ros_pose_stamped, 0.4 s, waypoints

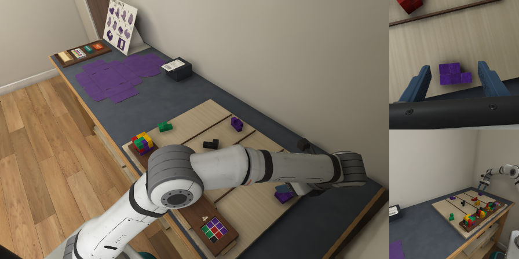R 567 -331 89, 19 46 -87, 93 -38 1, 66. Camera 89 -397 725, 54 49 -69, 62 -78 -6
pose: {position: {x: 0.5673, y: -0.3308, z: 0.0886}, orientation: {x: -0.801, y: -0.540, z: -0.216, w: 0.141}}
gripper: {position: 0.0661}

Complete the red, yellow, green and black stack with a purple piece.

pose: {position: {x: 0.5690, y: -0.3299, z: 0.0365}, orientation: {x: -0.799, y: -0.543, z: -0.213, w: 0.145}}
